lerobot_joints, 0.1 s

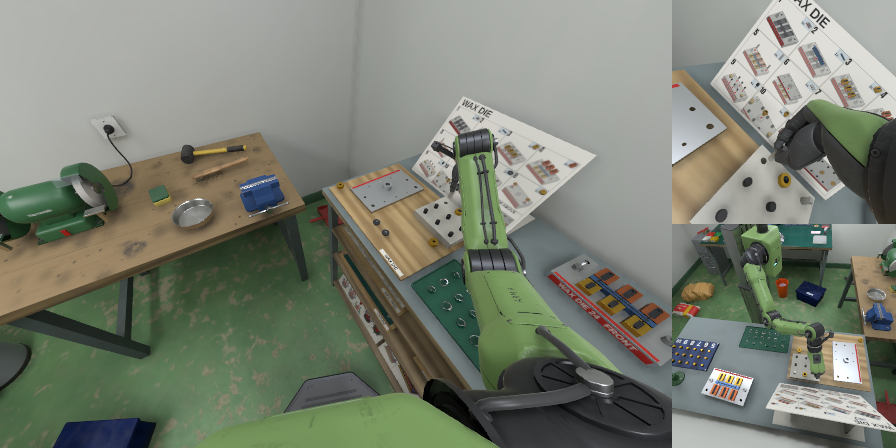R joints 42 31 76 -92 39, 614 -474 109, 0 0 -100, 57 -82 0, 1, tips 15 38 124, 24 54 125, 6 56 125, -10 42 56. Torso joints 686. Base. Camera 126 -12 586, 63 -10 -77, -15 -99 0
{"j1.pos": 42.5, "j2.pos": 31.2, "j3.pos": 75.9, "j4.pos": -92.4, "j5.pos": 39.2, "grip.pos": 2, "thumb_x.pos": 15.1, "thumb_y.pos": 38.4, "thumb_z.pos": 124.3, "index_x.pos": 24.0, "index_y.pos": 53.6, "index_z.pos": 125.2, "middle_x.pos": 6.0, "middle_y.pos": 56.2, "middle_z.pos": 125.0, "ring_x.pos": -10.0, "ring_y.pos": 42.0, "ring_z.pos": 56.3, "t1.pos": 685.7, "forward.pos": 0.0, "left.pos": 0.0, "turn_left.pos": 0.0}

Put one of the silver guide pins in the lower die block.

{"j1.pos": 40.2, "j2.pos": 32.0, "j3.pos": 83.5, "j4.pos": -98.9, "j5.pos": 41.4, "grip.pos": 1, "thumb_x.pos": 16.3, "thumb_y.pos": 55.1, "thumb_z.pos": 118.3, "index_x.pos": 21.9, "index_y.pos": 46.3, "index_z.pos": 122.5, "middle_x.pos": 5.7, "middle_y.pos": 47.9, "middle_z.pos": 121.0, "ring_x.pos": -10.0, "ring_y.pos": 42.0, "ring_z.pos": 56.2, "t1.pos": 685.7, "forward.pos": -0.2, "left.pos": 0.0, "turn_left.pos": 0.0}
